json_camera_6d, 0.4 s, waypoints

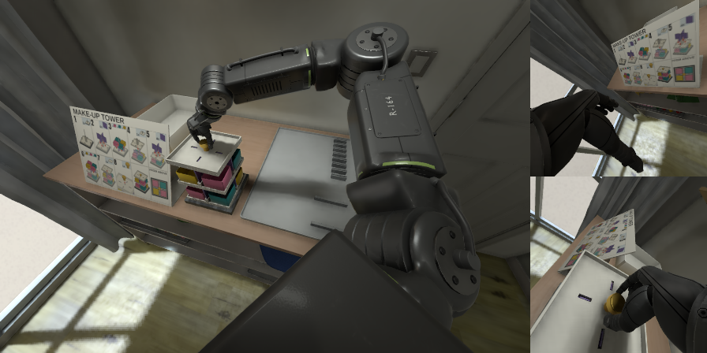R -187 -102 541, 2 66 75, -83 -41 39, 25, tips 12 14 104, 13 65 106, 5 37 57, -8 34 51, -18 33 46. L -486 94 284, 0 66 75, 61 60 -52, 81, tips 13 10 103, 18 -89 104, 3 -90 105, -11 -90 102, -24 -88 86. Base. Head -38 49. Camera 583, 0 -66 -76
{"right": {"position": [-0.187, -0.102, 0.541], "rotation": [-0.561, 0.627, -0.541, -0.828, -0.408, 0.385], "gripper": 0.025, "thumb": [0.012, 0.014, 0.104], "index": [0.013, 0.065, 0.106], "middle": [0.005, 0.037, 0.057], "ring": [-0.008, 0.034, 0.051], "little": [-0.018, 0.033, 0.046]}, "left": {"position": [-0.486, 0.094, 0.284], "rotation": [0.789, -0.464, 0.403, 0.615, 0.595, -0.518], "gripper": 0.081, "thumb": [0.013, 0.010, 0.103], "index": [0.018, -0.089, 0.104], "middle": [0.003, -0.090, 0.105], "ring": [-0.011, -0.090, 0.102], "little": [-0.024, -0.088, 0.086]}, "base": [0.000, 0.000, 0.000], "head": [-0.662, 0.854]}

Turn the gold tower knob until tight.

{"right": {"position": [-0.187, -0.104, 0.541], "rotation": [0.391, 0.694, -0.604, -0.920, 0.300, -0.251], "gripper": 0.025, "thumb": [0.012, 0.013, 0.104], "index": [0.013, 0.065, 0.106], "middle": [0.005, 0.036, 0.062], "ring": [-0.008, 0.033, 0.053], "little": [-0.017, 0.032, 0.049]}, "left": {"position": [-0.486, 0.095, 0.284], "rotation": [0.789, -0.464, 0.403, 0.615, 0.595, -0.518], "gripper": 0.081, "thumb": [0.013, 0.010, 0.103], "index": [0.018, -0.089, 0.104], "middle": [0.003, -0.090, 0.105], "ring": [-0.011, -0.090, 0.102], "little": [-0.024, -0.088, 0.086]}, "base": [0.000, 0.000, 0.000], "head": [-0.660, 0.853]}
